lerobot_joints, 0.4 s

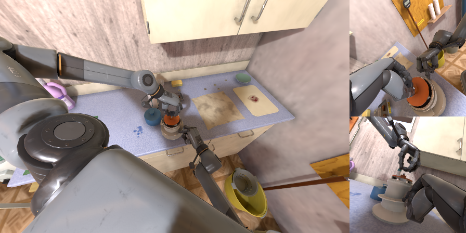R joints -1 16 -55 92 -20 13 48, 406 163 63, 21 80 -56, 53 39 75, 0, tips 24 44 81, 23 47 124, 6 44 75, -13 40 67. L joints 66 105 -93 123 -58 27 131, 420 228 175, -1 0 -100, -58 82 0, 20, tips 16 -27 124, 25 -61 125, 6 -65 125, -14 -43 56. Torso joints 779. Base. Head 30 54. Camera 113 36 644, 51 29 -81, 50 -87 0
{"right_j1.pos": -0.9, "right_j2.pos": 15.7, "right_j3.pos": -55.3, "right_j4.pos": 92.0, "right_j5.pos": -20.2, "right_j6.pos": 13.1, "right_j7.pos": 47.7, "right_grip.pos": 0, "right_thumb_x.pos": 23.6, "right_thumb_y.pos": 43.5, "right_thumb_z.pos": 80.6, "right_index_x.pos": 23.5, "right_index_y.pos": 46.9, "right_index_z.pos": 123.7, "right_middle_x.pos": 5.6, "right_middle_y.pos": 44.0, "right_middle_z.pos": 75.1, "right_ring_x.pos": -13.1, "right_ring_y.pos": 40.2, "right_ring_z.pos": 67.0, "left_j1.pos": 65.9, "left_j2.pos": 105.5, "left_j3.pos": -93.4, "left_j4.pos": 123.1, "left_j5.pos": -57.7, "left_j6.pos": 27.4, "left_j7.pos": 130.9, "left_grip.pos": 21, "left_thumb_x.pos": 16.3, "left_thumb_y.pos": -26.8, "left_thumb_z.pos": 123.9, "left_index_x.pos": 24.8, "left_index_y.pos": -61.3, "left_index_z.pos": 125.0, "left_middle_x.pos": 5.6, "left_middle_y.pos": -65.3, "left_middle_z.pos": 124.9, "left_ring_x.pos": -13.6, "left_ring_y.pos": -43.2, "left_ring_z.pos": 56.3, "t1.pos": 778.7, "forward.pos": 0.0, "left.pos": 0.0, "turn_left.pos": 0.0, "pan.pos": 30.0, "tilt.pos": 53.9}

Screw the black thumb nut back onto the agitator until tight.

{"right_j1.pos": -0.9, "right_j2.pos": 15.5, "right_j3.pos": -55.4, "right_j4.pos": 91.5, "right_j5.pos": -20.2, "right_j6.pos": 13.0, "right_j7.pos": 47.5, "right_grip.pos": 0, "right_thumb_x.pos": 23.7, "right_thumb_y.pos": 44.1, "right_thumb_z.pos": 80.1, "right_index_x.pos": 23.6, "right_index_y.pos": 42.4, "right_index_z.pos": 122.3, "right_middle_x.pos": 5.6, "right_middle_y.pos": 43.3, "right_middle_z.pos": 75.0, "right_ring_x.pos": -12.6, "right_ring_y.pos": 39.7, "right_ring_z.pos": 67.2, "left_j1.pos": 65.2, "left_j2.pos": 105.6, "left_j3.pos": -93.8, "left_j4.pos": 123.4, "left_j5.pos": -57.5, "left_j6.pos": 26.6, "left_j7.pos": 130.0, "left_grip.pos": 5, "left_thumb_x.pos": 17.4, "left_thumb_y.pos": -41.2, "left_thumb_z.pos": 120.6, "left_index_x.pos": 23.8, "left_index_y.pos": -54.1, "left_index_z.pos": 122.9, "left_middle_x.pos": 5.6, "left_middle_y.pos": -58.1, "left_middle_z.pos": 122.5, "left_ring_x.pos": -13.4, "left_ring_y.pos": -43.2, "left_ring_z.pos": 56.2, "t1.pos": 778.5, "forward.pos": -0.1, "left.pos": 0.0, "turn_left.pos": 0.0, "pan.pos": 29.9, "tilt.pos": 53.9}
